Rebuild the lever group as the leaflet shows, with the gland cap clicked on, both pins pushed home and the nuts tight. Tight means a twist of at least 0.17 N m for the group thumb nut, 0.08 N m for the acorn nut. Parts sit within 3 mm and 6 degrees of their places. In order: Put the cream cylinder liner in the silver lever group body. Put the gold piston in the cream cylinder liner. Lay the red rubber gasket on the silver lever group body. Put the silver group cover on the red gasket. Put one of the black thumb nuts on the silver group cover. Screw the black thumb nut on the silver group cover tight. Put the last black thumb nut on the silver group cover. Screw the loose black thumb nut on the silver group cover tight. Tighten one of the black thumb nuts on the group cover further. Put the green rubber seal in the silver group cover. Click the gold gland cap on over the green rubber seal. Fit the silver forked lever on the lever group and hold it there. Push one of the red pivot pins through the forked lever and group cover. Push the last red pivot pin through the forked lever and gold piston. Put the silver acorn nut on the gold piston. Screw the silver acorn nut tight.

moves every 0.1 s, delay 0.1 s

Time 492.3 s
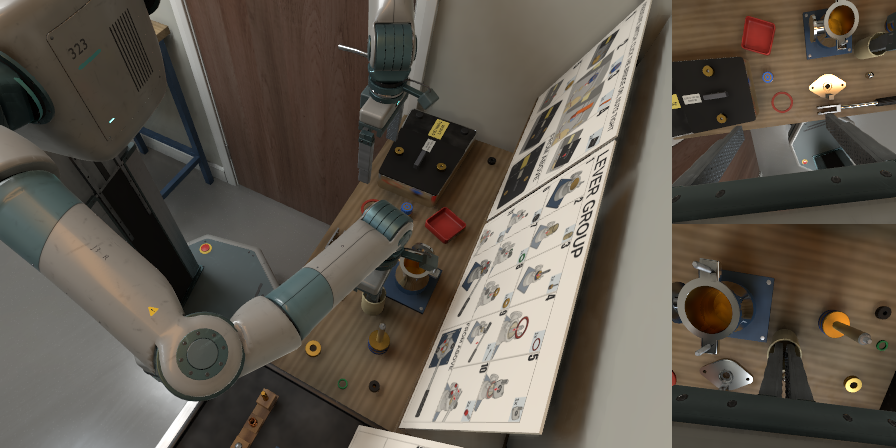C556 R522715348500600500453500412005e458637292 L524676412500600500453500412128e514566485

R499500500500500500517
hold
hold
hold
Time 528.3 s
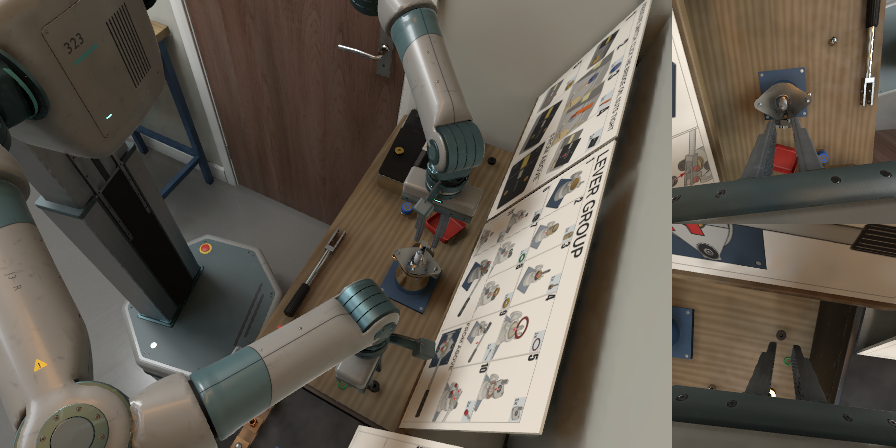C556 R517701303508600496453500412024e438620267 L549690370500600499408500540025e517595445

R465462480503500505500 L536509558492459502508e507508554
R463469478503500505500 L538517560492458501500e504511554
R465474480503500505500 L538519560492458500500e502512551
R475483486502500504500 L539519560493458499500e500513547
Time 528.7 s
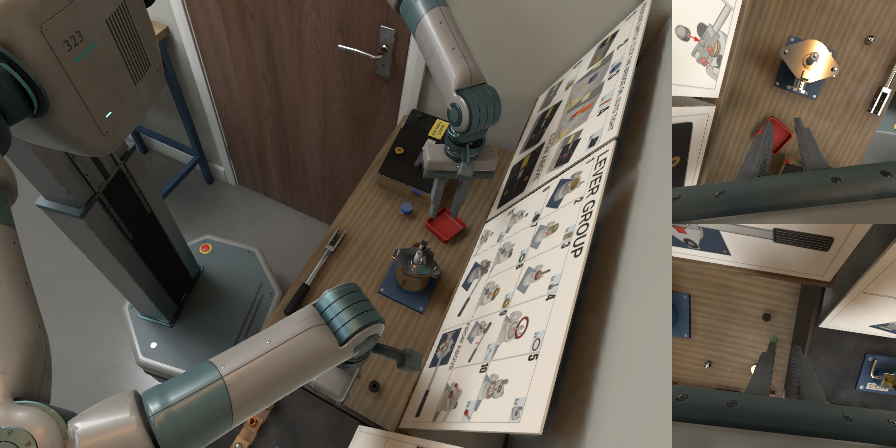C556 R506689297503600499453500412024e429613260 L561692388501600490400500496033e520596463

R486490493 L539519560493458498500e498513545
L541519561493458497500e496511542
L541520562493458496500
L541519562493458495500
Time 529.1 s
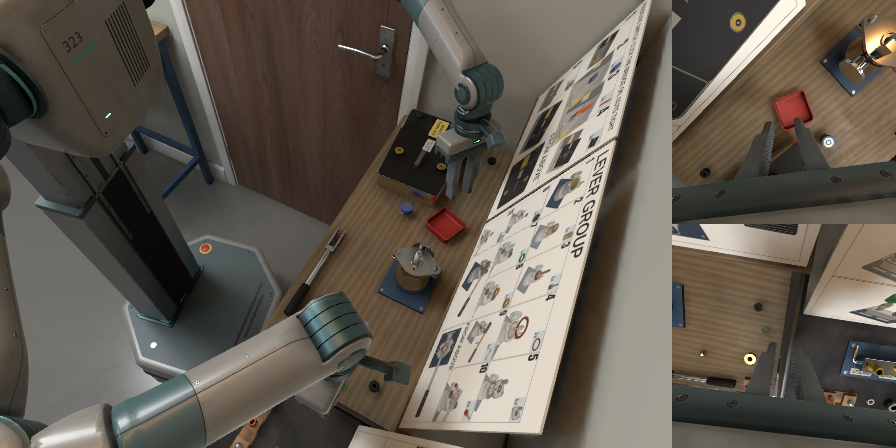C556 R501686294500600500453500412024e424610257 L573699407509598485413500451033e519599479

L541519562494458494500
L540518563495458493500e495510524
L541518564496458493500e495510518
L541518564497458492500e497511510
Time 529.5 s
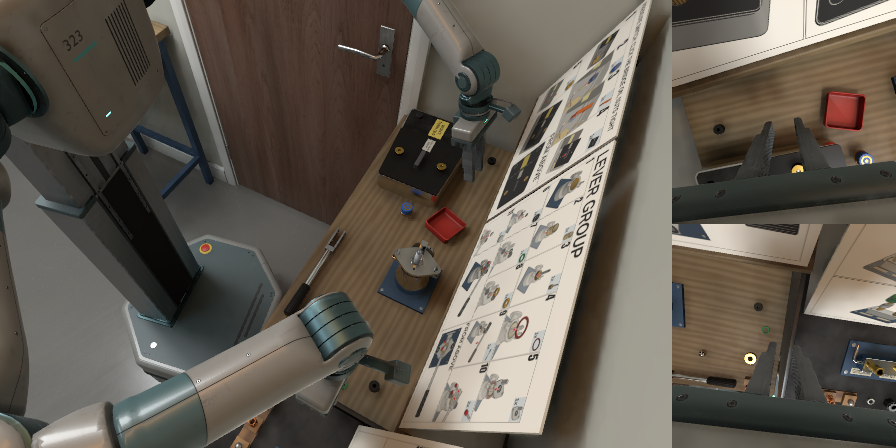C556 R501686294500600500453500412024e424610258 L587705427522596486445500416033e517602490

L540519563497459492500e499514503
L538522557498461492500e500520494
L533524548499466493500e500525487
L522518530500476495500e501522484
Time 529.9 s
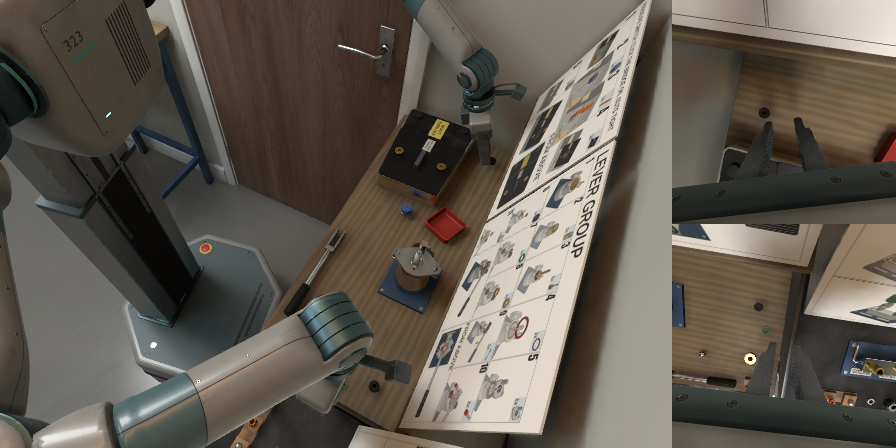C556 R501686294500600500453500412024e424610258 L600712447534594495488500401033e516606494

L511510516e501513487
hold
hold
hold
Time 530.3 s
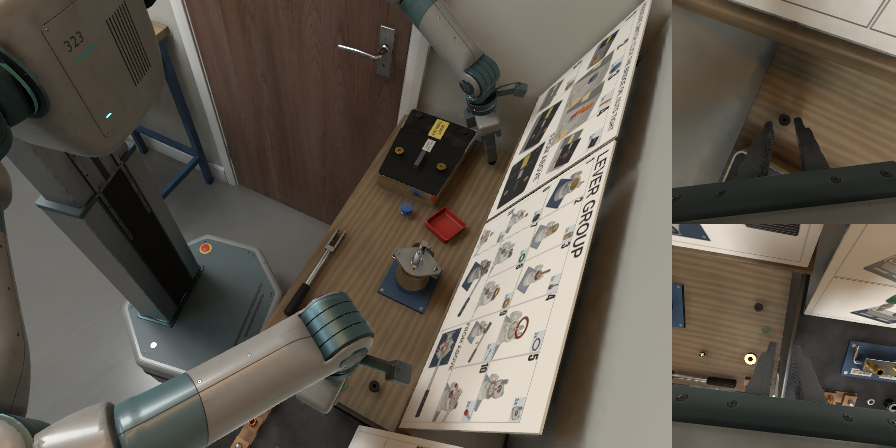C556 R502686294500600500453500412024e424610258 L605716453537593501504500400033e516610491

hold
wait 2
R500500501 L498499499
L498499499
hold
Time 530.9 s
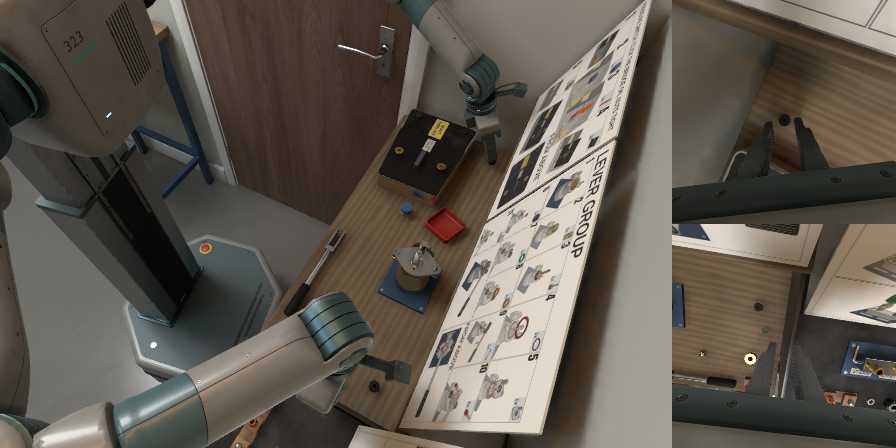C556 R502686294500600500453500412024e424610258 L605716453537593501504500400033e516610491

hold
hold
L503509501
L506518501
L508523501
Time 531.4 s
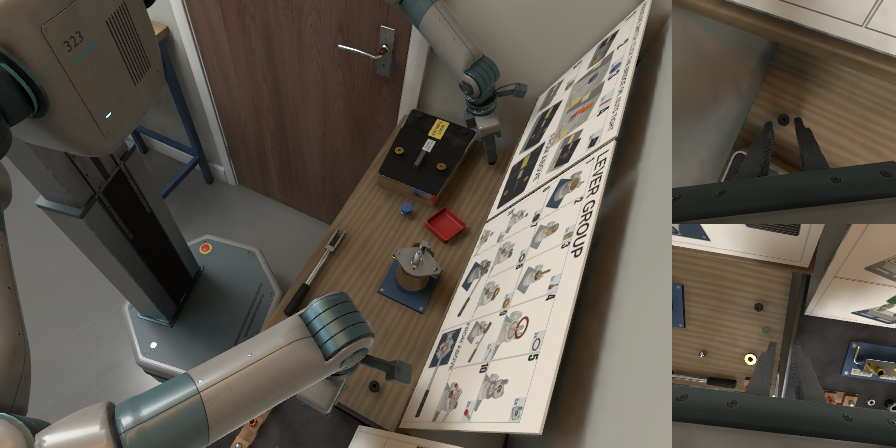C556 R502687294500600500453500412024e425611258 L605717453537593501504500400033e516610490

L507519501
L504511500
hold
R498498501
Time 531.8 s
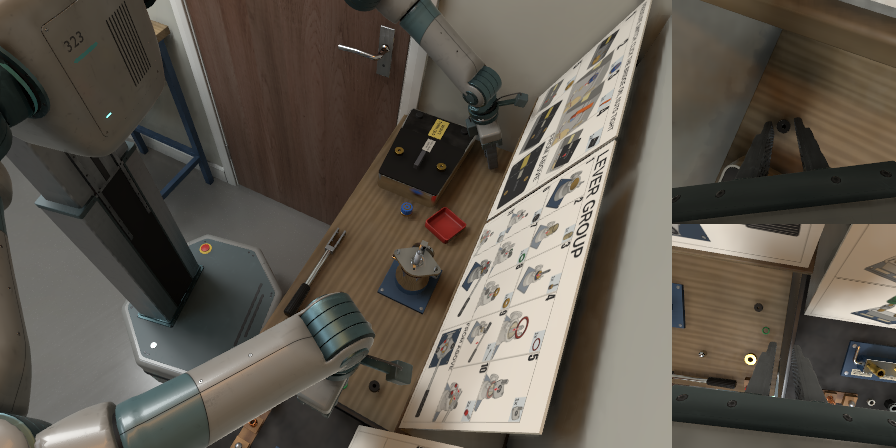C556 R502687294500600500453500412024e425611258 L608724453537593501504500400033e516618485

hold
L498499500500500500491
hold
L499499501500500500491
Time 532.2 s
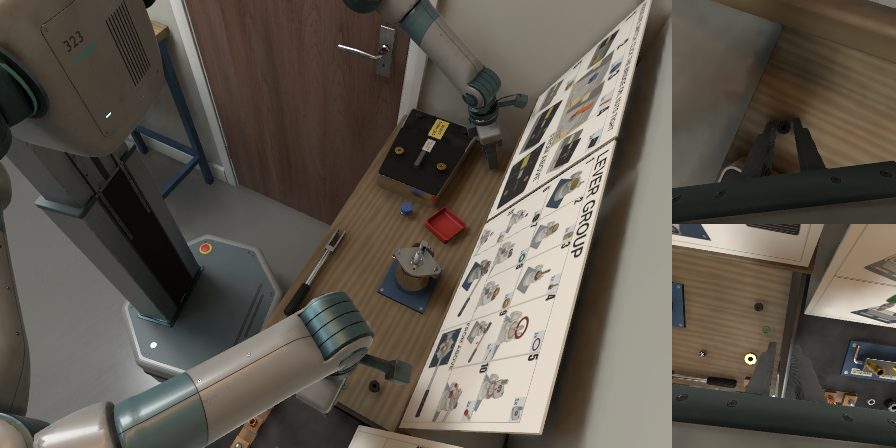C556 R502686294500600500453500412024e424610258 L608724453537593501504500400024e516618485

hold
L498498501
hold
L498498500500500500491
